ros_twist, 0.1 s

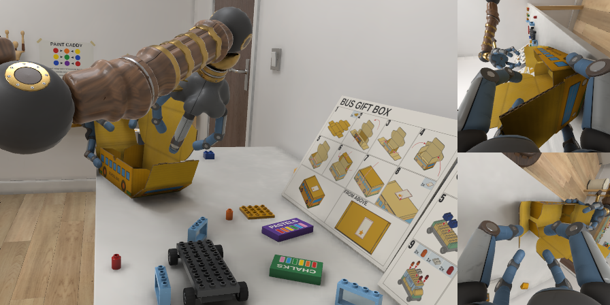R 629 -252 173, -4 59 -81, 63 64 44, 65, tips 0 -42 179, 42 0 179, 0 42 179, -42 0 179. L 601 67 106, 11 -98 -14, -67 3 -74, 122, tips 0 97 179, 45 0 177, 0 -45 177, -110 -6 177. Base. Camera 190 -1131 371, 53 82 -23, 84 -53 6

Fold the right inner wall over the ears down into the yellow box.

right_twist: {linear: {x: 0.011, y: -0.098, z: -0.159}, angular: {x: 0.72, y: 0.08, z: 0.00}}
right_gripper: {position: 0.065}
right_thumb: {thumb_x: 0.000, thumb_y: 0.000, thumb_z: 0.000}
right_index: {index_x: 0.000, index_y: 0.000, index_z: 0.000}
right_middle: {middle_x: 0.000, middle_y: 0.000, middle_z: 0.000}
right_ring: {ring_x: 0.000, ring_y: 0.000, ring_z: 0.000}
left_twist: {linear: {x: 0.001, y: -0.004, z: 0.003}, angular: {x: 0.00, y: 0.00, z: 0.00}}
left_gripper: {position: 0.108}
left_thumb: {thumb_x: 0.000, thumb_y: 0.000, thumb_z: 0.000}
left_index: {index_x: 0.000, index_y: 0.000, index_z: 0.000}
left_middle: {middle_x: 0.000, middle_y: -0.008, middle_z: 0.009}
left_ring: {ring_x: 0.000, ring_y: 0.000, ring_z: 0.000}
cmd_vel: {linear: {x: 0.000, y: 0.000}, angular: {z: 0.00}}
